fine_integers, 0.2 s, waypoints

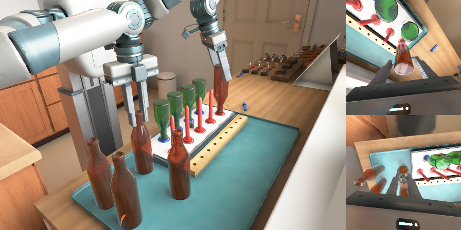R 478 -221 190, 0 0 -100, 25 97 0, 26. L 520 200 205, 21 25 -95, -77 64 0, 82. Base. Camera 909 -606 498, -55 69 -47, 80 60 -5
47773,-22090,18975,-3976,-31163,-7,2642,51998,20009,20489,-12008,25713,1982,8194,0,0,0

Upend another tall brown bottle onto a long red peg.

47766,-22060,24917,-3978,-31183,-89,0,52017,19866,24693,-12338,26091,801,8852,3,-5,-3
